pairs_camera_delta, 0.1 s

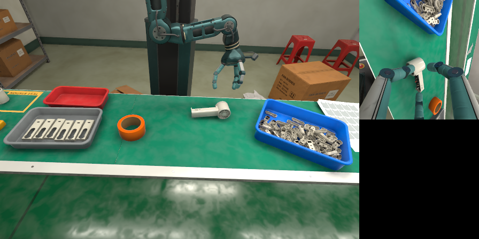R 228 -146 808, 0 100 6, -59 5 -81, 65, tips 0 -20 153, 25 14 152, -63 37 152. Camera 553, 4 -74 -67

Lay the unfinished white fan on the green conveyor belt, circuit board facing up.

position x=-1 y=+18 z=+16 rotation rx=+0.0 ry=+0.0 rz=-0.1 grip=+1 thumb thumb_x=+0 thumb_y=+0 thumb_z=+0 index index_x=+0 index_y=+0 index_z=+0 middle middle_x=+0 middle_y=+0 middle_z=+0
